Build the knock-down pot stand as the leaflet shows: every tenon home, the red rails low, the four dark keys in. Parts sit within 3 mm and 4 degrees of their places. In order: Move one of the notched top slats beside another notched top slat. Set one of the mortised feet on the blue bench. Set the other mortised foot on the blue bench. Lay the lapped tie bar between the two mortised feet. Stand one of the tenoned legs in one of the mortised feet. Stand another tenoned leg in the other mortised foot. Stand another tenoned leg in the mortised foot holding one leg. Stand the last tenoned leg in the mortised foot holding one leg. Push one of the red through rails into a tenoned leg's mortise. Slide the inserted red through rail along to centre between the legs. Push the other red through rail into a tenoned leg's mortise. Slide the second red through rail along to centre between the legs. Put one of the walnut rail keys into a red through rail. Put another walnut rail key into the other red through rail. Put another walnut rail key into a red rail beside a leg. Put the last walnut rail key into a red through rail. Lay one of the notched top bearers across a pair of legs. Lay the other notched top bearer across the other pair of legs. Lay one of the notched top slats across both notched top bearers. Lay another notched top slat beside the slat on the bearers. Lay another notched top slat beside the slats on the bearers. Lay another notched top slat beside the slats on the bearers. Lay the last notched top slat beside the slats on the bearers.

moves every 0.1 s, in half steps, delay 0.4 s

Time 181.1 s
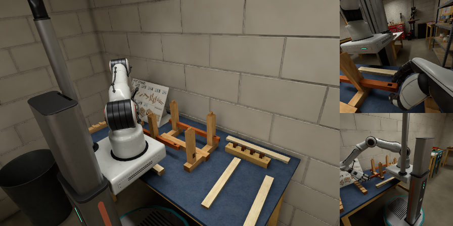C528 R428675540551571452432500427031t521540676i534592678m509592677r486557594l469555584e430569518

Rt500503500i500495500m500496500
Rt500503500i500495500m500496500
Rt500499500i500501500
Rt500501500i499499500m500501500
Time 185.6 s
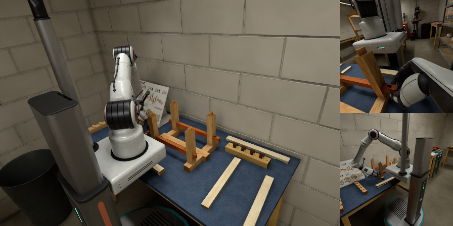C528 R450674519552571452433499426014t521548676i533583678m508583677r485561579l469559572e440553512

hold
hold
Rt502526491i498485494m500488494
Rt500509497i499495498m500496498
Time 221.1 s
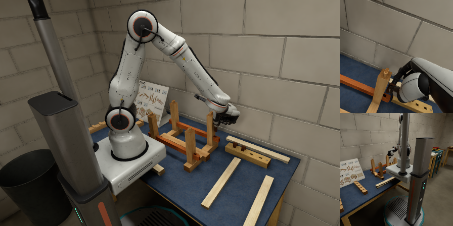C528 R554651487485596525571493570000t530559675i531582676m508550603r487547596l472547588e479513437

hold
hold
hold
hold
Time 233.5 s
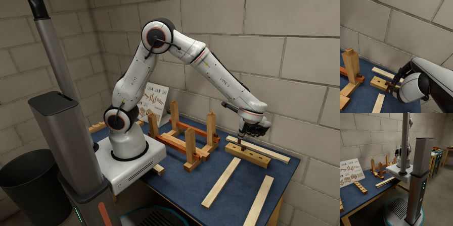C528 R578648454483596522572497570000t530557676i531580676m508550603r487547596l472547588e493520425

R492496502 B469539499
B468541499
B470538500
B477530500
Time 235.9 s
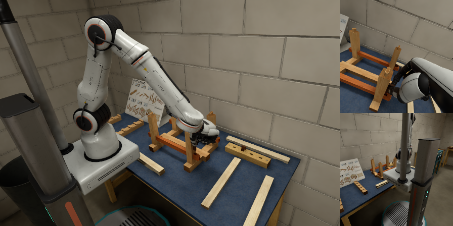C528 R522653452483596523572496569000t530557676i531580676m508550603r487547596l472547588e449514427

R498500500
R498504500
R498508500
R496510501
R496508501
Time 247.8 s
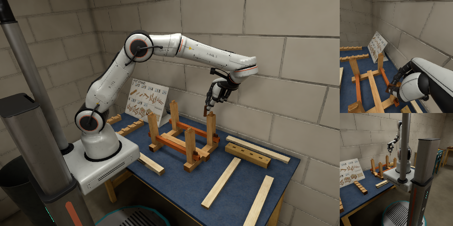C528 R541617481462592499498500600000t530558676i532581676m508550603r487547596l472547588e473529441

R447474527504464507500
R447476527503464505500
R449478526503464505500
R449480528503464505500
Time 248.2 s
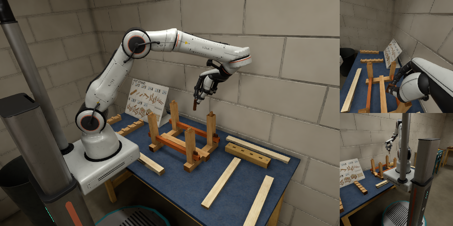C528 R529609486460591491471496596000t530558676i532581676m508550603r487547596l472547588e470527445

R452484530503462505500
R454488529503464505500
R454490531503464505500
R454492531503464505500
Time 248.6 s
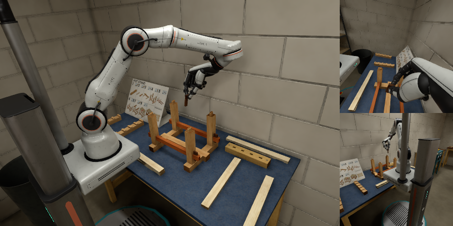C528 R518604491462591483447493584000t530558676i532581676m508550603r487547596l472547588e467526451

R452494534503464503500
R455498535503464503500
R455500535503464503500
R457504535503464503500
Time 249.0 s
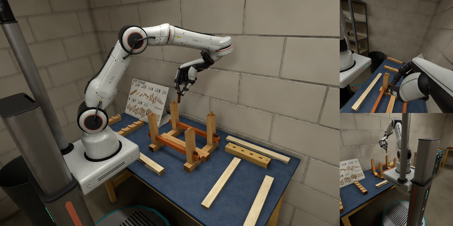C528 R508601497466591475426490567000t530558676i532581676m508550603r487547596l472547588e465525457

R457508537504464501500
R458510539504466501500
R458512541504466501500
R458516541504464501500
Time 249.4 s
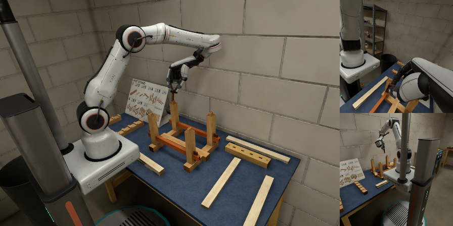C528 R499600504472591469411488543000t530558676i532581676m508550603r487547596l472547588e461525464

R459518543504464501500
R461520544504466501500
R461524544506466501500
R462528546506466501500
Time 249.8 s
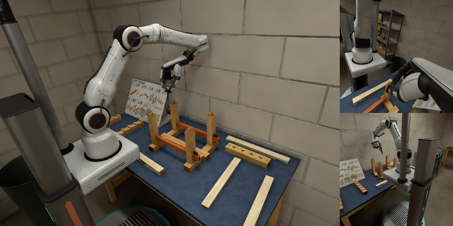C528 R491603513481592465402487517000t530558676i532581676m508550603r487547596l472547588e457526472

R464532548506466499500
R466538549508466498500
R469546550510464498500
R475552553509464496500
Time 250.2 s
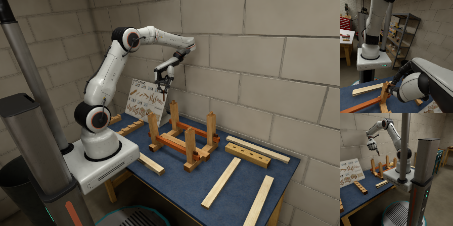C528 R483608523491593464402486490000t530558676i532581676m508550603r487547596l472547588e453528480

R488562552509466494500
R500572551509468494500
R517574545511472495500
R528574539511474495500
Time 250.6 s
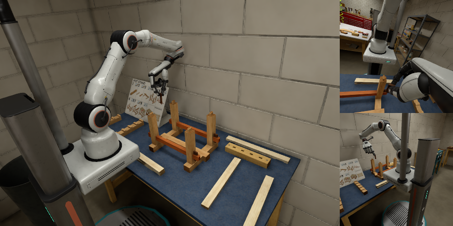C528 R476617534501595467408488463000t530558676i532581676m508550603r487547596l472547588e449533489

R537566526509478494500
R540560519509484494500
R534552513509490496500
R526548506507492496500
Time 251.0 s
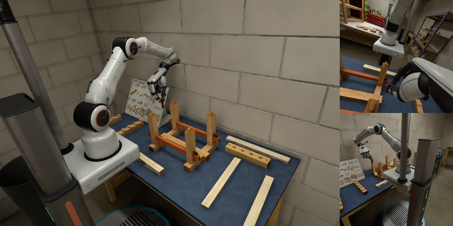C528 R476633546511596474419493442000t530558676i532581676m508550603r487547596l472547588e447542500

R517542502
R508536498
R501520498
hold
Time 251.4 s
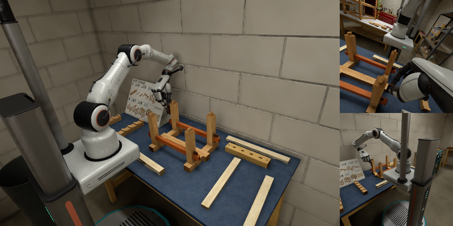C528 R484647551516597479427498432000t530558676i532581676m508550603r487547596l472547588e449551505

hold
hold
R501498496
hold
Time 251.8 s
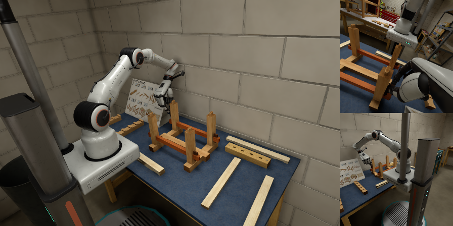C528 R486655552517597481428499431000t530558676i532581676m508550603r487547596l472547588e450554506

R501500498
R503506497
R503510497500498502500
R503510497
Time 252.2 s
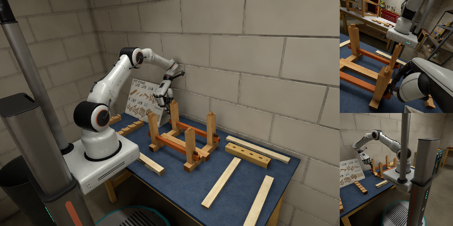C528 R486655552518597481428500431000t530558676i532581676m508550603r487547596l472547588e450554506

R501506498
R500504498
R500504498
R500504498
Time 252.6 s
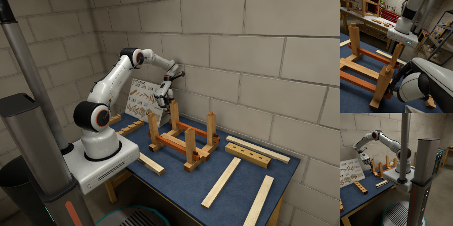C528 R486656552517597482428500430000t530558676i532581676m508550603r487547596l472547588e450555507

R499502496
R499504496
R500506498
R500508498
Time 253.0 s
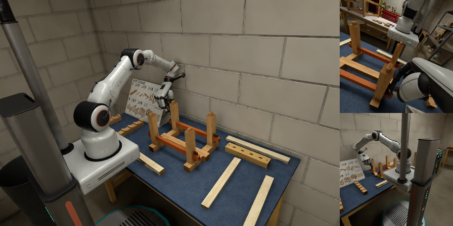C528 R486658552517597482428499430000t530558676i532581676m508550603r487547596l472547588e451556507

R500508498
R500508498
R500510498
R501510496
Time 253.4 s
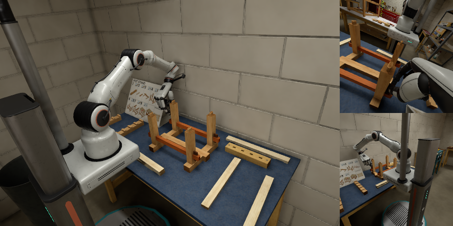C528 R486659552517597482429499430000t530558676i532581676m508550603r487547596l472547588e451556507

R501510496
R500508498
R500508498
R500510498
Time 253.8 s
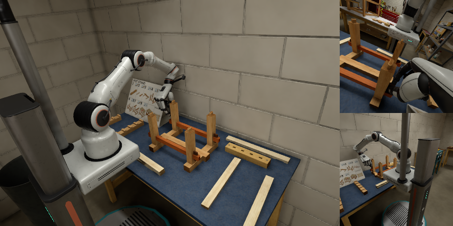C528 R486661552517597482428499430000t530558676i532581676m508550603r487547596l472547588e451558508

R500512498
R500510498
R500510498
R499510496
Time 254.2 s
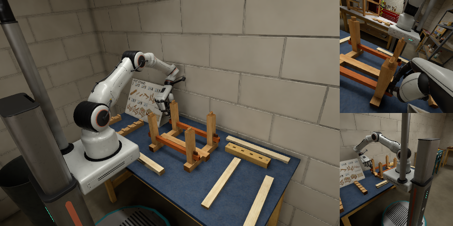C528 R486664552517597482429499430000t530558676i532581676m508550603r487547596l472547588e451559508

R499508496
R500508498
R500508498
R500506498
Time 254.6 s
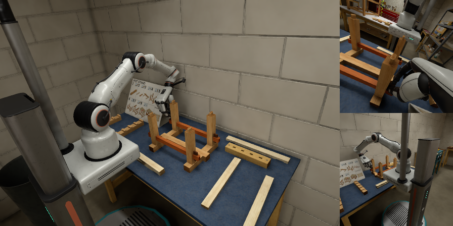C528 R486666552517597482428499430000t530558676i532581676m508550603r487547596l472547588e452560509

hold
R500498498
hold
hold
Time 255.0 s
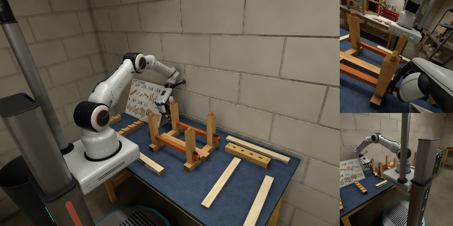C528 R486669552517597482428499430000t530558676i532581676m508550603r487547596l472547588e452561509

hold
hold
hold
Rt501498500i498487495
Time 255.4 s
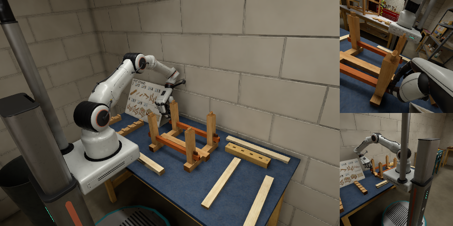C528 R486669552517597482428499430000t530558676i532581676m508550603r487547596l472547588e452561509

R501498496t506486500i500507500
Rt511488499i499507500
Rt512488498i499507500
Rt499490500i499509501
Rt489493501i500505501
Rt487498502
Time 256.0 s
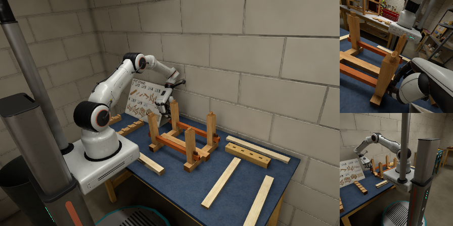C528 R486669552517597482428499430000t534550677i531582675m508550603r487547596l472547588e452561509

Rt494503501i500499501
Ri499498501
Rt501503500
hold
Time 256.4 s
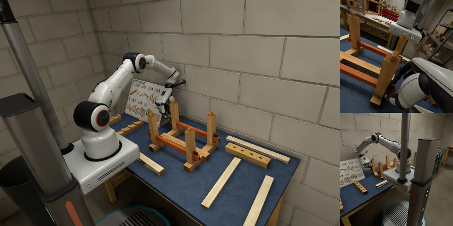C528 R486669552517597482428499430012t533538677i531592676m508550603r487547596l472547588e452561509

Ri500500501
hold
hold
hold
hold
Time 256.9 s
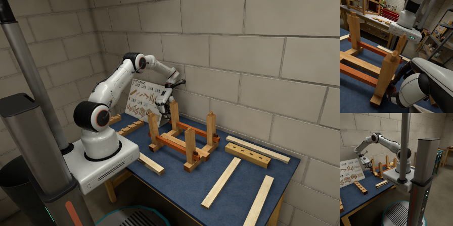C528 R486669552517597482428499430007t530542677i530590678m508550603r487547596l472547588e452561509

R501498496
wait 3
R494476501t492495499i504507499m499515551r500507498l499505499
R485456506500502500500t492489499i504512500m501545572r499507499
R465452510504512499500t493487499i503514500m501549559
R449466510506522501500t498491500m502539524r499502500l500502500
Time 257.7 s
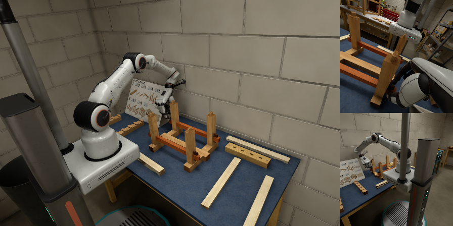C528 R487669552517597482428499430007t530542677i530590678m508550603r487547596l472547588e452561509

R440480508507530503500m501517506r500502500l500502500
R437492504507534503500r500502500
R435500503509534502500m500503501r500502500l500501499
R435504503509534504500
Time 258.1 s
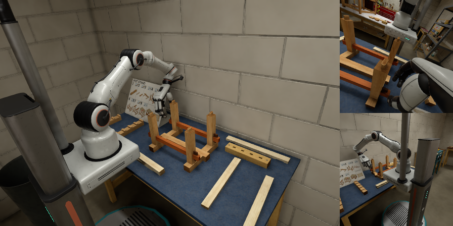C528 R481661554517597483425501434047t522530676i534603678m509594674r486554595l471552587e450556508

R437504503509536504500r500501499l500501499
R437506504509536504500r500501499l500501499
R435506503509536504500l500501499
R437506503507536504500
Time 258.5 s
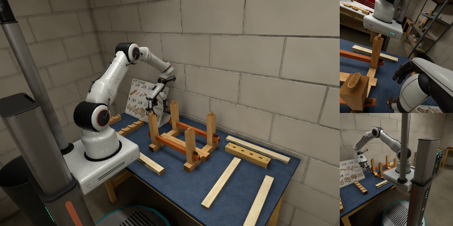C528 R467660555512598485411504454056t521528677i534605678m509605678r486556595l470554586e447548504

R439506504507534504500
R439508504509534504500
R437510503509536504500
R436508501509536504500
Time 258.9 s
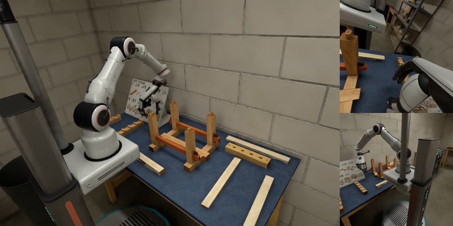C528 R453661557508599488402505480056t521528677i534605678m509605678r486557594l470555585e443540500

R439508502507534503500
R439508502507534503500
R439508502509536502500
R441508502509536502500
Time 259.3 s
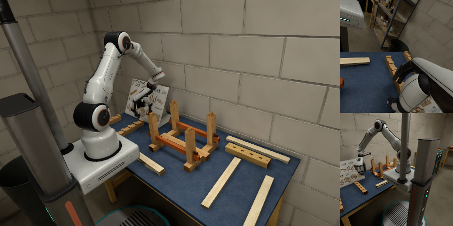C528 R440664558503600491400504506056t521528677i534605678m509605678r486557593l470556585e439533495

R442510499507534503500
R444512499507534503500
R446512498507534503500
R450512497504530501500
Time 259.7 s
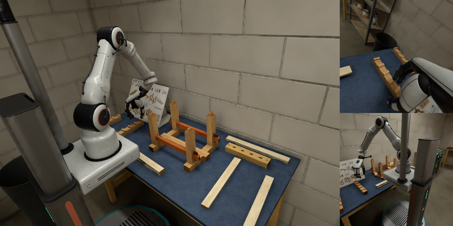C528 R426666560501600495405503533056t521528677i534605678m509605678r486557593l470556585e434527491

R454516498504528499500
R461520499504526499500
R475530498504518499500
R485538495502512500500
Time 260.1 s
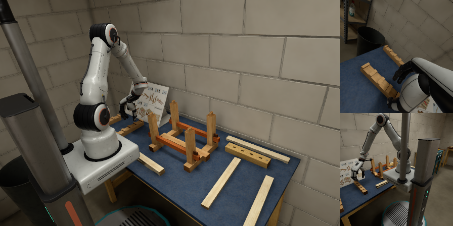C528 R415669560499600498417500555056t521528677i534605678m509605678r486557593l470556585e428523487

R491542496
R498536499
R502520500
hold
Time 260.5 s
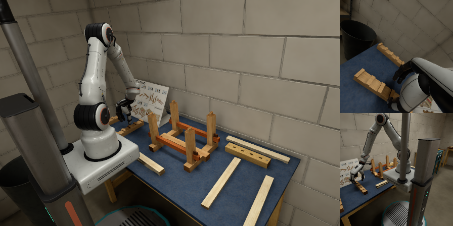C528 R407674560501600500427501568056t521528677i534605678m509605678r486557593l470556585e424522487

hold
hold
R501516494
R500532492502500501500
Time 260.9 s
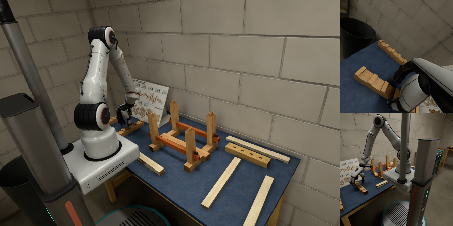C528 R407681560500600499428501569056t521528677i534605678m509605678r486557593l470556585e424526492

R501536494
R501530496
R501524498
R500518498
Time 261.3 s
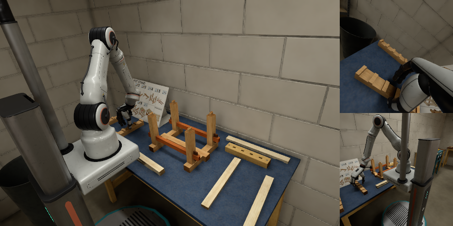C528 R407683560500600500428500569056t521528677i534605678m509605678r486557593l470556585e425527493

R500508498
hold
hold
hold
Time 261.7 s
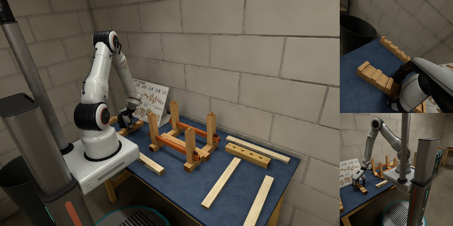C528 R407690559500600500428499569056t521528677i534605678m509605678r486557593l470556585e426531498

Rt500503500i500497500m500497500
Rt500509500i500491500m500492500
Rt500512500i500488500m500488500
Rt500511500i500488500m500488500
Rt500501499i499499499m500500499
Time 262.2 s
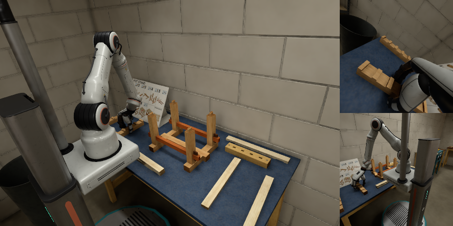C528 R407691559500600501428499569056t521528677i534605678m509605678r486557593l470556585e426532499

Rt501514496i499495498m500496497r500501497l501500497
R501500498t502528491i498489496m499490495r500500496l501500496
Rt503534488i498484495m499485494r500500496l501501496
Rt503532489r500500496l501501496
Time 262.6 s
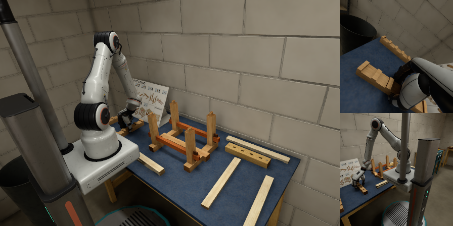C528 R407691560500600501428499569037t522537677i534595679m509595679r486557593l470556585e426532499

Rt503533489i498482495m499483494r500500496l501501496
Rr500501496
Ri498482495r499501496l500501497
Rr499501496l500501497
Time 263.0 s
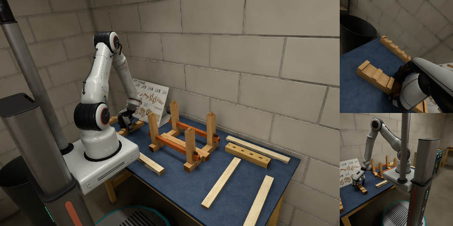C528 R407691559500600501428499569034t521540675i533595677m509596677r486557589l470556581e426532499

R500494498
R500474498r500501497l500501497
R503448497
R516428490500498502500
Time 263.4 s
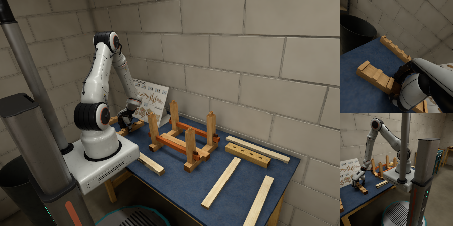C528 R407691559500600501428499569034t521540676i534595677m509595677r486558584l470558576e426532499

R530418481499496504500r499502499l500501499
R545416471497496505500
R553418465497494505500
R559420462495494505500
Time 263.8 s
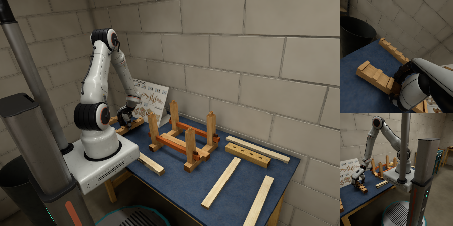C528 R407684559500600501428499569034t521540676i534595677m508595677r486559581l469559573e425529495

R561422461495494503500
R560424459494494501500
R562424459494494501500
R564426456494496501500
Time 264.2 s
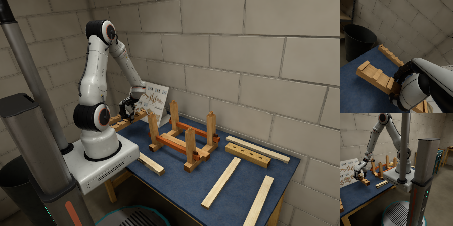C528 R417666553496600501425496566034t521540676i534595677m508595677r485560580l469560572e428519481

R563426454494496501500
R561430455
R563430454496496499500
R565432452496496499500
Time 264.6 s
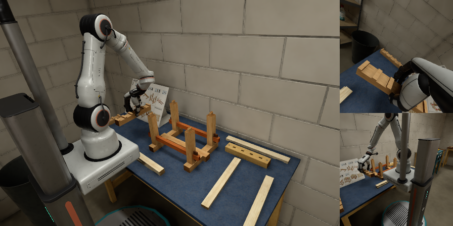C528 R430650545494600499423496563034t521540676i534594677m508595677r485560580l469560572e429513468

R567436451496496499500
R569438451
R570440449
R572446446498498499500
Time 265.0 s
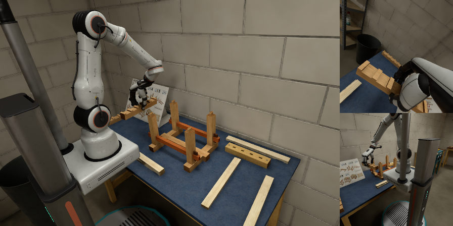C528 R444635535494600498421496561034t521540676i534594677m508595677r485560580l469560572e428509457

R575452445
R579460444
R581466444
R583474443
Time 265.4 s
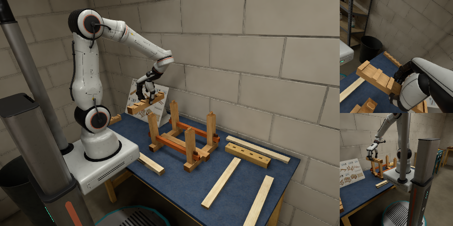C528 R458622525494600498420497560034t521540676i534594677m508595677r485560580l469560572e427508450

R585480443498502499500
R586486445498504499500
R587490443498504499500
R587496443497504497500
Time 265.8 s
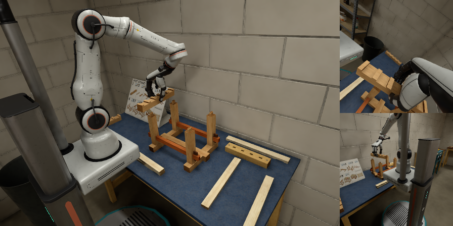C528 R476614513494600498420497560034t521540676i534594677m508595677r485560580l469560572e430508448

R587498443499504496500
R587500443499504496500
R583504443499504496500
R579508444501506494500
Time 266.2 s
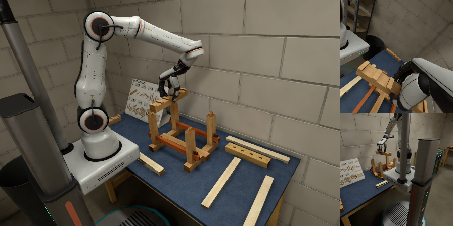C528 R494611501494600498422497562034t521540676i534594677m508595677r485560580l469560572e438510448

R575510445501506494500
R567512451501504496500
R560516457501504496500
R544524467
